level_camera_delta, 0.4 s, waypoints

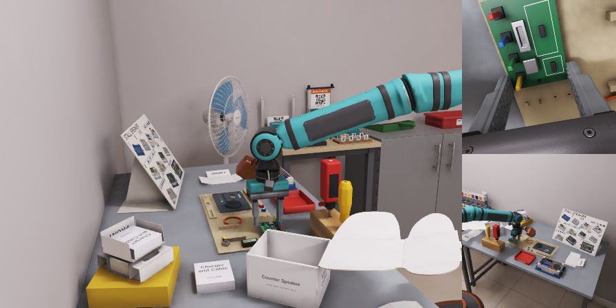R 87 477 1047, 0 100 0, -98 0 -19, 57. Camera 515, -1 26 97, 100 4 0

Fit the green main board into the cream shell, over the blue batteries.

R520474645500500500490
